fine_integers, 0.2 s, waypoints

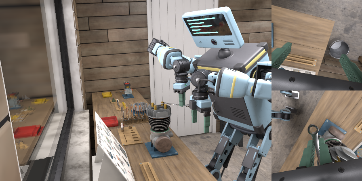R 389 -46 281, 0 0 -100, 91 42 0, 12. L 507 207 264, 0 -1 -100, 34 94 -1, 110. Base. Camera 1253 958 672, -49 -84 -23, -86 51 -6
38909,-4574,28069,-16842,-26452,-5,1187,50697,20706,26390,5367,30926,-171,11000,0,0,0

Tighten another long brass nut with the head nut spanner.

37640,-3457,28178,-16097,-26967,-117,23,50688,20761,26366,5369,30928,-175,11000,-2,-10,1
